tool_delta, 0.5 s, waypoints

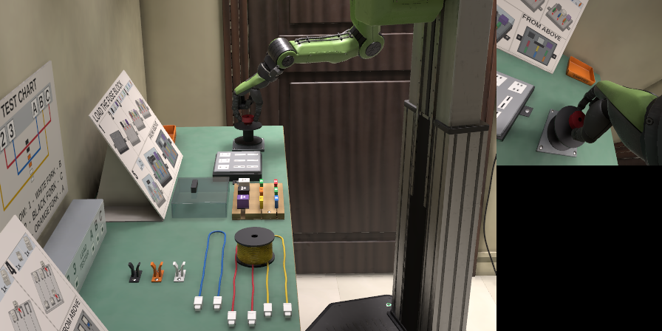R -16 633 1974, 1 100 0, -96 0 28, 18, tips 11 24 124, 20 68 126, 7 45 70, -10 41 62. Base. Camera 1527, -1 37 93, 100 2 0

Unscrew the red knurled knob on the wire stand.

R500500500500500500482t490513500i510489499m500500500r500500500 B500500500
